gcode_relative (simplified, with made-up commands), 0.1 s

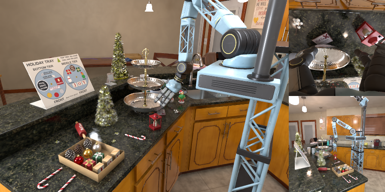R 504 -143 151, 39 10 -91, -5 99 9, 118, tips 0 -73 176, 30 122 160, 0 68 178, -30 124 158. Base. Camera -94 1044 681, 52 -78 -35, -83 -56 1

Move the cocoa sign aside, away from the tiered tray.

G91 G1 X-2.7 Y-16.8 Z-16.3 A-0.2 B-1.7 C3.7 S114.3
M100 (middle) 0.0 -2.3 0.2
